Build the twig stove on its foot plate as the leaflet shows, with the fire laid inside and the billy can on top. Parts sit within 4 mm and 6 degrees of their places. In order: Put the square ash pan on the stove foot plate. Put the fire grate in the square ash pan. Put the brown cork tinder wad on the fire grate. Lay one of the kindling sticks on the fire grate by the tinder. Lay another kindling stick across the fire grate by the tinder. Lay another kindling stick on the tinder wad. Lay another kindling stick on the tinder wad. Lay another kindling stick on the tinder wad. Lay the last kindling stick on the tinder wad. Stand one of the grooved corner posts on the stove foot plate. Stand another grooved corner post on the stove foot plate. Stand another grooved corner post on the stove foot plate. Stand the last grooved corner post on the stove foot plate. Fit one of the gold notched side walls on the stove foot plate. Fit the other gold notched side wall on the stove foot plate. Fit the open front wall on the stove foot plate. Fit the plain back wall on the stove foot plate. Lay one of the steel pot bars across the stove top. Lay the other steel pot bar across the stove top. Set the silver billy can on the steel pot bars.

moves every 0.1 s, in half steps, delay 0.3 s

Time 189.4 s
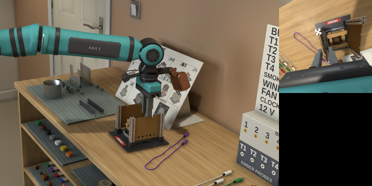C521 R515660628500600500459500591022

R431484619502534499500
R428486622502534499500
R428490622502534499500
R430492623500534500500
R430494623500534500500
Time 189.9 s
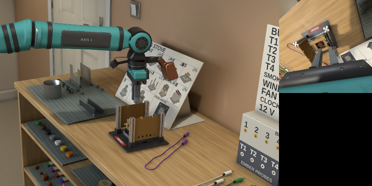C521 R503656650501600500479500598022

R430494623501534502500
R428494623502532501500
R430496623502532501500
R430496623502534499500
R430498623502534499500
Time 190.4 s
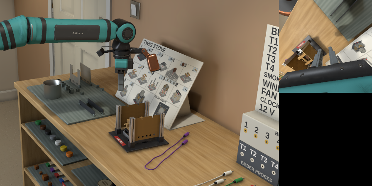C521 R488655676501600499504501600022

R430500623500534500500
R430500621501534502500
R430500621502534501500
R430502621502534501500
R430504623502534501500
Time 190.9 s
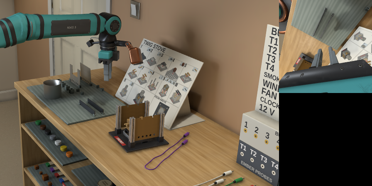C521 R475654699501600500526500597022

R430504623501534502500
R432506622500532500500
R432506622502532499500
R432508622502532499500
R432508622502534501500
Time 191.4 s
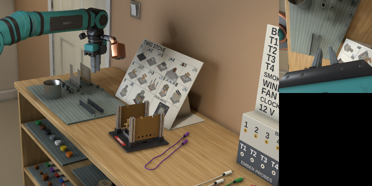C521 R459655727500600499552500586022

R432510622501534502500
R432512620501534502500
R434516616501532502500
R439520608502530501500
R448522591502524501500
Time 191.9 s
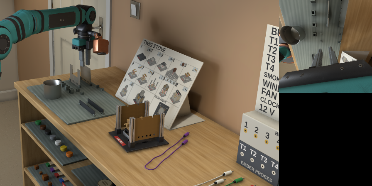C521 R444657753501600499571500570022

R459522569502520499500
R474522542
R485522523501506502500
R494516508501502502500
hold
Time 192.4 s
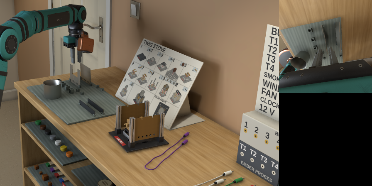C521 R433662773501600499583500556022

hold
hold
hold
hold
hold
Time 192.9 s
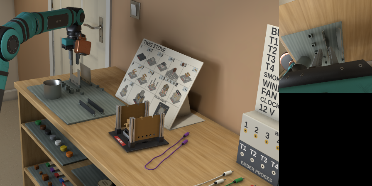C521 R431665776500600500584500554022

R503496497
R505498495
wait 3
R499510498
R499526498
R499542496502502499500
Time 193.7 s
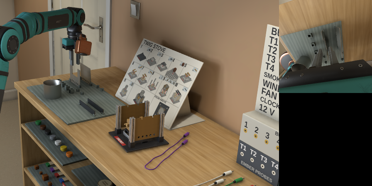C521 R432665775500600500584500554022

R499552496
R501556496
R501558498
R501550498
R499540498
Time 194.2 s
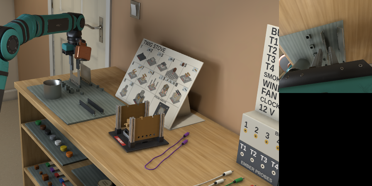C521 R432674775500600500585500553022

R499528496
R499520498
hold
hold
hold
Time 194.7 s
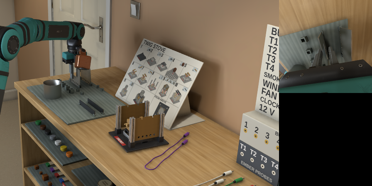C521 R432683775500600500585500553022

R501496496500500500478
hold
hold
R499498498
hold
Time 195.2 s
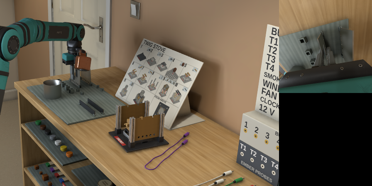C521 R432683775500600500585500553002

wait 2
R501488498
R501478498
R501466496
R502456493
R509454479
R518452460
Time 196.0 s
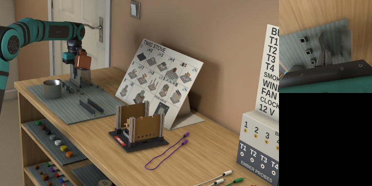C521 R432682775500600500585500553001

R528454430
R539452406500502500500
R548452387
R554454379
R555460375500502500500
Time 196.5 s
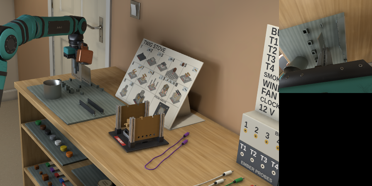C521 R435673768500600500585500553001

R554462373500504500500
R556462371
R556464371
R556466371498502499500
R556468373498504499500
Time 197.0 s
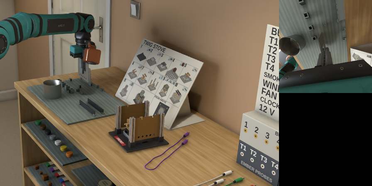C521 R447664740500600501586500551001

R556468371
R556470371
R556470371500502500500
R556472371
R556472371499504498500
